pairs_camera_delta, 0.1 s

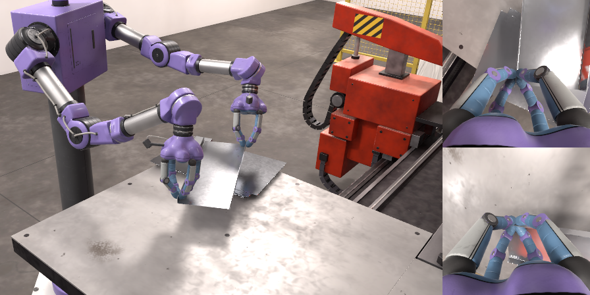R -125 137 1496, -6 97 22, 80 -8 59, 3, tips 0 -13 177, 11 -2 177, -1 9 176, -10 -1 179. L 91 -17 1799, -7 100 -4, -73 -8 -67, 4, tips 0 12 177, 10 -1 178, 1 -12 177, -9 1 175. Camera 898, 4 -89 -45

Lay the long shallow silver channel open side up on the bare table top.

R: position x=-43 y=+17 z=-25 rotation rx=+0.7 ry=+1.0 rz=+1.3 grip=-3 thumb thumb_x=+0 thumb_y=+18 thumb_z=-11 index index_x=-22 index_y=+10 index_z=-15 middle middle_x=-4 middle_y=-29 middle_z=-22 ring ring_x=+36 ring_y=+0 ring_z=-29 | L: position x=-32 y=+18 z=-29 rotation rx=-5.9 ry=+2.9 rz=+4.4 grip=-4 thumb thumb_x=+0 thumb_y=-21 thumb_z=-14 index index_x=-29 index_y=+1 index_z=-23 middle middle_x=-7 middle_y=+26 middle_z=-18 ring ring_x=+25 ring_y=-2 ring_z=-18
